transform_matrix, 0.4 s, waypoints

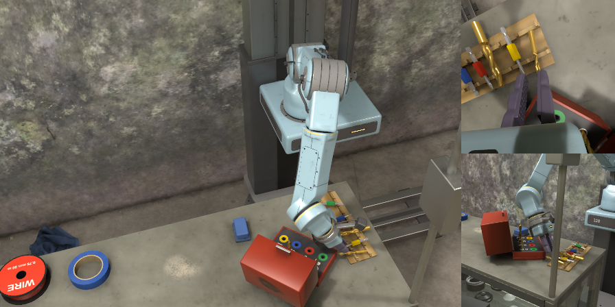R 572 -82 50, 9 53 -84, 99 -17 0, 14. Camera 1367 -521 1250, -71 14 -69, 25 96 -7
matrix: 0.144 0.985 0.089 0.572 0.832 -0.170 0.528 -0.082 0.536 -0.002 -0.844 0.050; gripper: 0.014

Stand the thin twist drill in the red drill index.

matrix: 0.137 0.987 0.085 0.576 0.833 -0.161 0.529 -0.080 0.536 -0.002 -0.844 0.042; gripper: 0.015
